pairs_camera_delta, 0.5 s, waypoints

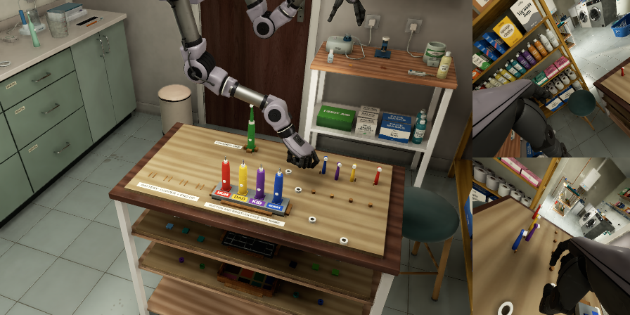R 230 34 1450, 0 82 58, 85 31 -44, 20, tips 16 22 109, 23 71 110, 5 44 74, -11 40 66, -27 38 60. L 431 -542 1616, 0 82 58, -94 -20 28, 96, tips 15 12 123, 26 -105 124, 5 -106 125, -16 -106 122, -40 -102 103. Base. Camera 953, 0 -82 -58

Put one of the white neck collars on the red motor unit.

R: position x=-25 y=+3 z=+59 rotation rx=-0.1 ry=-28.3 rz=-20.2 grip=+1 thumb thumb_x=+0 thumb_y=+0 thumb_z=+0 index index_x=+0 index_y=+0 index_z=+0 middle middle_x=+0 middle_y=+0 middle_z=+0 ring ring_x=+0 ring_y=+0 ring_z=+0 little little_x=+0 little_y=+0 little_z=+0 | L: position x=+0 y=+0 z=+0 | base forward=+0 left=+0 turn_left=+0.0
